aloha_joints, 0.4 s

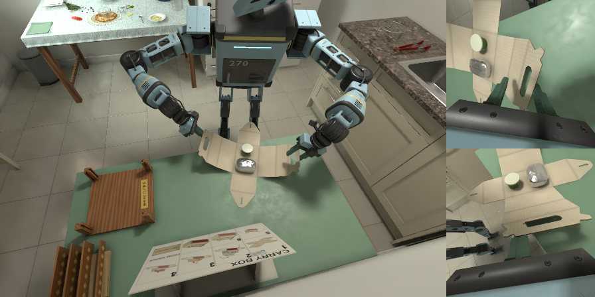R joints 86 66 -74 110 -74 55 -47, 467 -220 77, 11 64 -76, 99 -17 0, 0. L joints 107 36 -89 74 -72 76 -156, 583 180 92, -7 -40 -91, 15 90 -41, 51. Torso joints 442. Base. Camera 1087 -153 873, -57 2 -82, 1 100 2
[1.866, 0.636, -1.548, 1.286, -1.250, 1.333, -2.719, 0.46, 1.504, 1.147, -1.292, 1.925, -1.297, 0.958, -0.813, 0.00, 0.442, 0.000, 0.000, 0.000]

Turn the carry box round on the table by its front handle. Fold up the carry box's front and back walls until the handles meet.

[1.940, 0.566, -1.526, 1.338, -1.237, 1.364, -2.575, 0.71, 1.491, 1.128, -1.243, 1.933, -1.154, 0.873, -0.872, 0.00, 0.443, 0.000, 0.000, 0.000]
